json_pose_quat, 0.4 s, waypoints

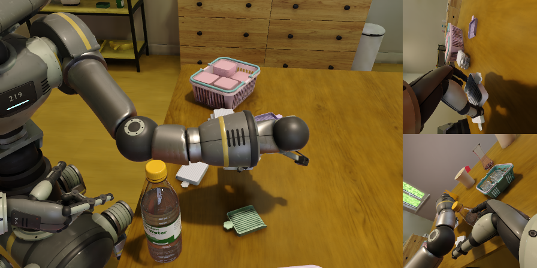R 519 -45 240, -22 96 -15, 94 17 -30, 61, tips 13 -11 103, 13 89 104, 5 37 62, -9 34 56, -18 32 50. L 599 327 73, -43 -32 -85, 60 -80 0, 41, tips 12 -3 104, 12 -74 105, 5 -38 52, -9 -35 47, -18 -35 43. Camera 899 -215 626, -49 62 -61, 79 62 0
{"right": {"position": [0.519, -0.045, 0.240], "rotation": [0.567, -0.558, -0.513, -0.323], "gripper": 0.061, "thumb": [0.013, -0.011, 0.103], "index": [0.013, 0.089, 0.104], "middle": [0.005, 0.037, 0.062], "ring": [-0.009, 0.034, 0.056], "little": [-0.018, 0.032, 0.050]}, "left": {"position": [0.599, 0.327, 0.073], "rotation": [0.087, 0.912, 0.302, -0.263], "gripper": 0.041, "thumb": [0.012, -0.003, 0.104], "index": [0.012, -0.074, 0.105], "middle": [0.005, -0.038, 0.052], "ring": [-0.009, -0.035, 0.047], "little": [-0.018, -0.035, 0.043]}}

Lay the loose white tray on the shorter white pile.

{"right": {"thumb": [0.013, -0.010, 0.103], "index": [0.014, 0.089, 0.104], "middle": [0.005, 0.036, 0.063]}, "left": {"position": [0.564, 0.306, 0.073], "rotation": [0.143, 0.824, 0.492, -0.241], "gripper": 0.026, "thumb": [0.012, -0.014, 0.105], "index": [0.013, -0.062, 0.105], "middle": [0.005, -0.037, 0.053], "ring": [-0.008, -0.035, 0.048]}}
